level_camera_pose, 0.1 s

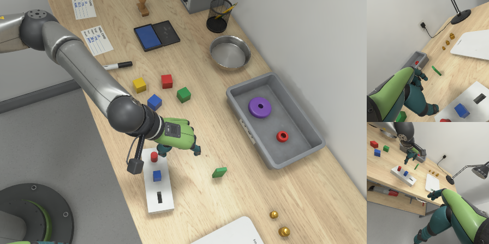R -212 578 9, 0 100 0, 98 0 18, 96, tips 15 -12 123, 24 105 124, 6 106 125, -10 40 66, -21 39 60. L 58 696 261, 10 99 1, -99 10 -3, 47, tips 15 -5 124, 15 -91 126, 6 -43 75, -10 -41 66, -21 -38 60. Camera 814, 9 89 45, 100 -10 0
R447645252500600500598500518096t500500500i500500500m500500500r500500500l500500500 L514674315510599501401510497047t500500500i500500500m500500500r500500500l500500500

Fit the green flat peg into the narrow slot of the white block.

Rm499500500r500500501l501500500 L526674313521597509403522495042t500496501i500500499r500500499
